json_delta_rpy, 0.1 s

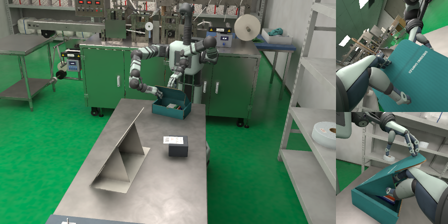R 475 -61 934, -63 17 -76, -2 97 24, 13, tips 10 35 102, 18 48 107, 2 73 106, -16 73 107. L 457 44 1006, 31 -4 -95, -94 13 -31, 81, tips 13 16 100, 17 -91 104, 3 -95 102, -11 -95 100. Base. Camera 2385 793 1814, -83 -33 -44, -39 92 3

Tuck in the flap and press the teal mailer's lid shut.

{"right": {"position": {"x": 6.9, "y": -1.6, "z": 4.2}, "rotation": {"roll": -0.1, "pitch": -0.7, "yaw": -1.4}, "grip": 0.45, "thumb": {"thumb_x": 1.0, "thumb_y": -11.2, "thumb_z": 0.7}, "index": {"index_x": -0.1, "index_y": 5.5, "index_z": 0.0}, "middle": {"middle_x": 0.0, "middle_y": 3.0, "middle_z": -1.0}, "ring": {"ring_x": 2.0, "ring_y": 8.2, "ring_z": -3.5}}}
